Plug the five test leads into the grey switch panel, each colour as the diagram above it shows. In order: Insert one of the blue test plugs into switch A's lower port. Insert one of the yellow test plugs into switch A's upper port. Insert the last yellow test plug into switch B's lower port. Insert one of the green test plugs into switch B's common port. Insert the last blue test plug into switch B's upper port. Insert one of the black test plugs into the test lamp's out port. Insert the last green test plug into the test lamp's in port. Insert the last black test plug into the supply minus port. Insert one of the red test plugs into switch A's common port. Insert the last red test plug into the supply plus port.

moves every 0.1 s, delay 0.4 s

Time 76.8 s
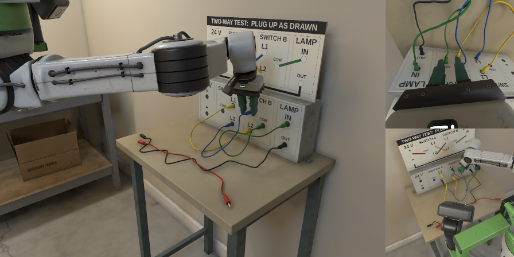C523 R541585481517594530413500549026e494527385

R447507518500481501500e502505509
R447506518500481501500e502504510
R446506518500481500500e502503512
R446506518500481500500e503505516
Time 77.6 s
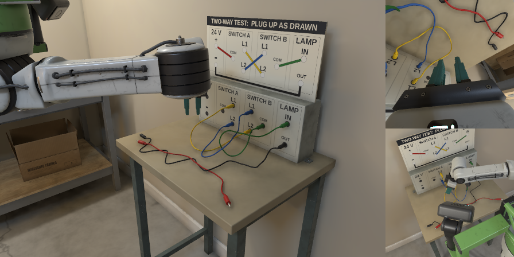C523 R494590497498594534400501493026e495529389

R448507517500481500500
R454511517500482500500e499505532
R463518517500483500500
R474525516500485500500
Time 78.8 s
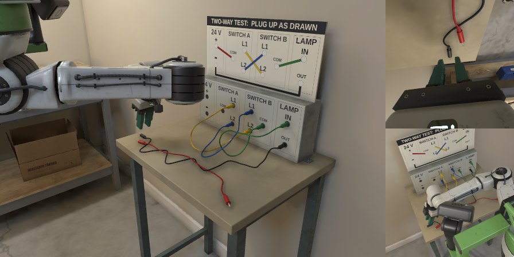C523 R449611516476594525428500430026e493543421

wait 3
R498510501500503500500
R497520501500507500500
R497522501500507500500
R497518501501505499500
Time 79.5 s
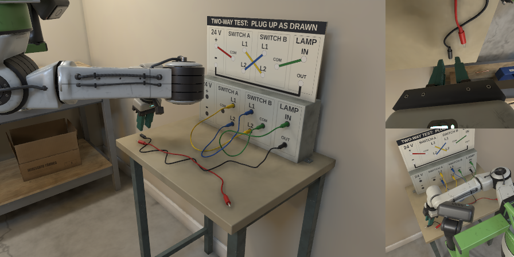C523 R449612516476594524429500429026e493543422

R498511502501503500500
R499505501500501500500
hold
hold
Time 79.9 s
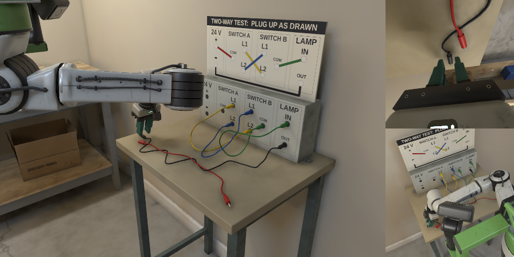C523 R448619517477594526424500435026e493548422

hold
R500499500500500500474
hold
hold
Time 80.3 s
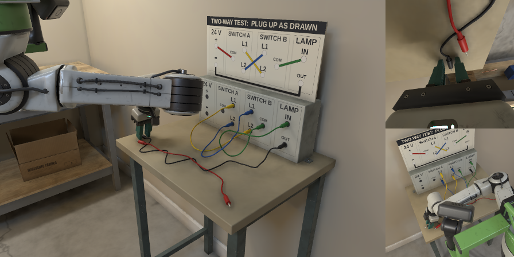C523 R448622517479594527423500437026e492551423

hold
hold
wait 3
R500497499500501500500
R501492498500503500500
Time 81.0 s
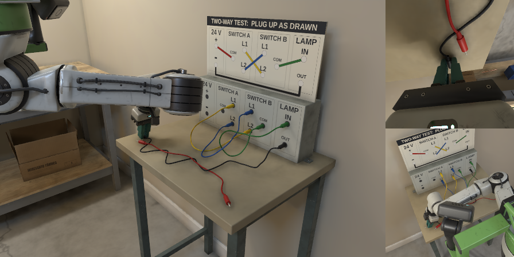C523 R448622517479594527423500437012e492551423

R506486499500507500500e502491496
R511480502500512500500e503486495
R517479508500517500500
R525483513500523500500
R531488517500528500500
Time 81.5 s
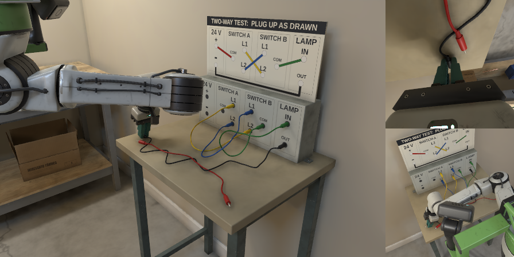C523 R448621517479594527422500438011e492550422

R535490519501530500500
R536493518500530499500e498499509
R537494517500530499500e498497510
R538495517501530499500e497499512
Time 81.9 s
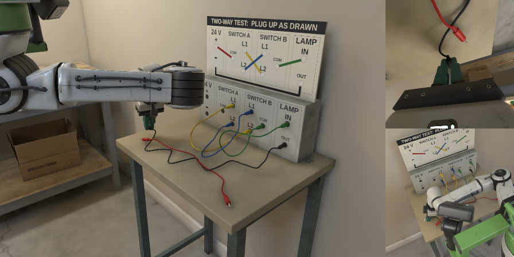C523 R456613520486594531408500460011e493546421

R538495516501530500500e496501515
R537495515500531500500e495500517
R537495515500531499500e494499519
R536496514500529499500e493499520
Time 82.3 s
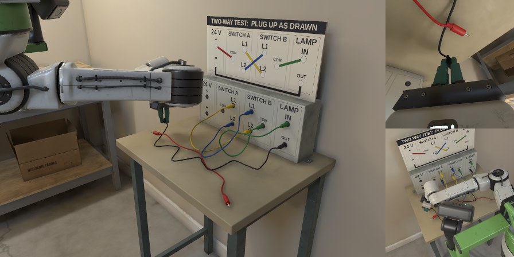C523 R471609528501594534400500504011e492546425

R534500513500526500500e492501520
R530505512500522500500
R524508511501517499500
R518507508501510499500
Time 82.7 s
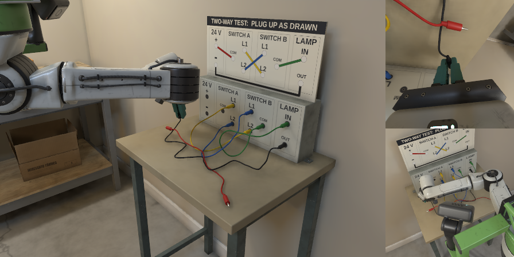C523 R485608534514594531410500543011e490546432

R512505506500505499500
R507502504
R503500502500500500500
hold
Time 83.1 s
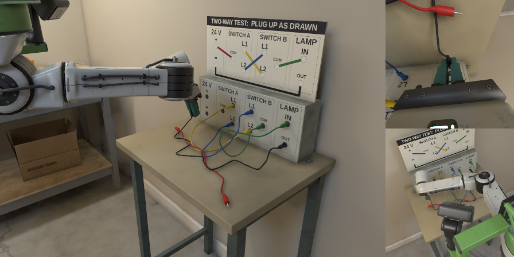C523 R501609540525594523433500575011e486547441

hold
hold
R502500503
R505500506
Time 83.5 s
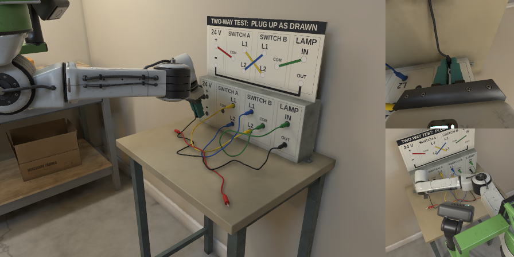C523 R504611542527594522437500577011e485548444

R507500507
R509499507
R510498508501500499500
R510497509e496495508
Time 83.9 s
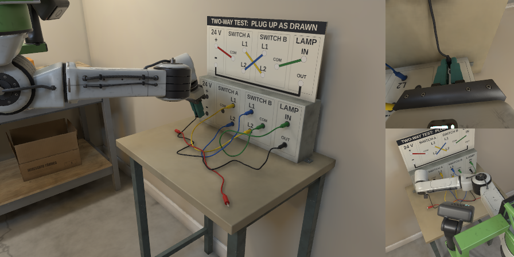C523 R505611543527594522437500577011e485548444

R509497508502500498500
R509497508
R508497507
hold
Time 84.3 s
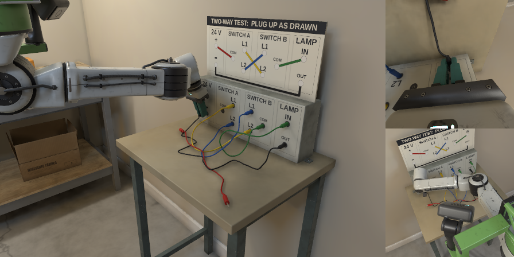C523 R508611545526594521437500577011e483549448

R503498503502500499500
R500498501501500500500
R499499500
hold
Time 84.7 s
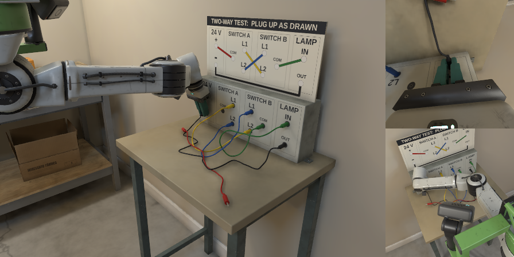C523 R509611547526594521437500578011e482548449

hold
R499499501500500500514
hold
hold
